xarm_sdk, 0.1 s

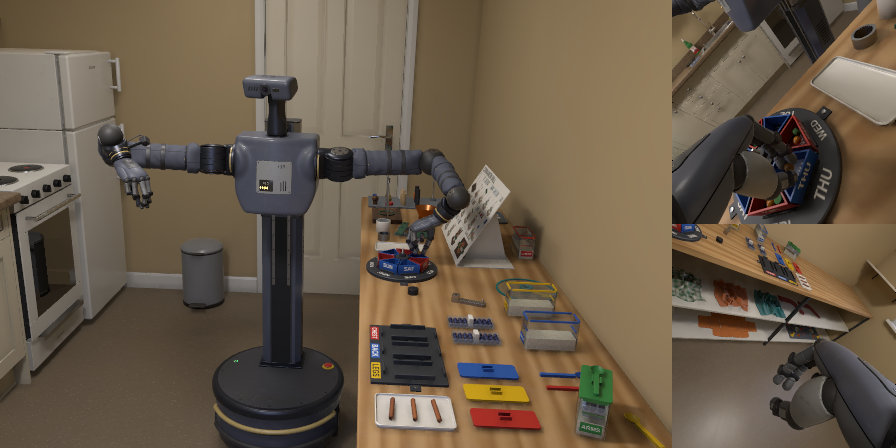R 479 -341 233, 2 6 -100, 62 78 6, 15, tips 15 32 124, 23 62 126, 7 62 125, -10 40 66, -22 39 59. L 287 508 60, -1 -3 -100, 24 97 -3, 6, tips 15 -36 125, 24 -56 126, 7 -58 126, -10 -42 58, -22 -41 53. Base. Camera 2255 336 744, -95 -5 -29, -6 100 3
right.set_servo_cartesian([479.3, -340.5, 233.2, 176.7, -1.2, 141.6])
right.set_gripper_position(132)
right.move_thumb(14.6, 31.9, 124.4)
right.move_index(23.5, 61.8, 125.9)
right.move_middle(6.6, 61.8, 125.2)
right.move_ring(-10.0, 39.9, 65.7)
right.move_little(-21.7, 38.9, 59.4)
left.set_servo_cartesian([287.4, 508.2, 60.2, -178.1, -0.2, 165.9])
left.set_gripper_position(56)
left.move_thumb(15.2, -35.8, 125.0)
left.move_index(24.2, -56.3, 126.0)
left.move_middle(6.7, -58.0, 126.2)
left.move_ring(-10.4, -41.9, 57.7)
left.move_little(-21.7, -41.4, 52.5)
base.move(0.0, 0.0, 0.0)

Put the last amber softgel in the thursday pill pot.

right.set_servo_cartesian([479.6, -340.6, 233.2, 176.7, -1.2, 141.6])
right.set_gripper_position(137)
right.move_index(23.4, 61.8, 125.9)
right.move_middle(6.6, 61.9, 125.1)
right.move_ring(-10.0, 40.0, 65.9)
right.move_little(-21.5, 38.9, 59.4)
left.set_servo_cartesian([287.4, 508.2, 61.9, -178.0, -0.2, 165.9])
left.set_gripper_position(99)
left.move_thumb(15.2, -33.4, 125.0)
left.move_index(24.1, -59.9, 125.9)
left.move_middle(6.7, -61.6, 126.1)
left.move_ring(-10.6, -42.1, 57.5)
left.move_little(-21.4, -41.1, 52.7)
base.move(-0.1, 0.0, 0.0)
